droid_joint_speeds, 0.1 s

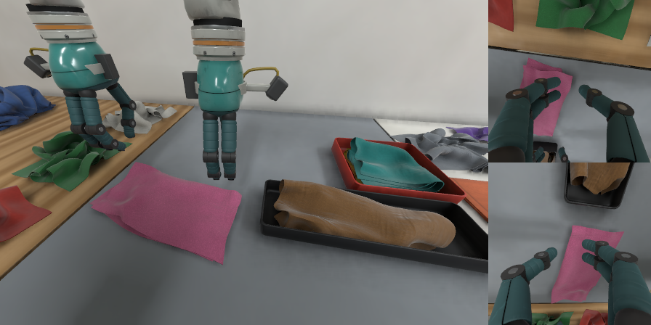R joints 89 14 -75 76 -95 86 68, 410 97 71, -8 0 -100, -98 -20 7, 37, tips 0 -28 145, 12 27 146, -12 27 146. L joints 83 78 -87 110 -89 70 56, 425 304 85, 0 0 -100, 99 11 0, 27, tips 0 23 146, 12 -22 146, -12 -21 146. Torso joints 481. Base. Head 12 38. Camera 192 18 248, 77 16 -62, 21 -98 0

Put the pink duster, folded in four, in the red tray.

[0.04, -0.09, -0.02, -0.05, 0.00, 0.01, -0.21, 0.70, 0.000, 0.000, 0.000, 0.000, 0.000, 0.000, 0.000, 0.000, 0.000, 0.00, 0.09, 0.01, 0.06, 0.02, 0.01, -0.03, 0.78, 0.000, 0.000, 0.000, 0.000, 0.000, 0.000, 0.000, 0.000, 0.000, 0.000, 0.000, 0.000, 0.00, 0.00, 0.00]
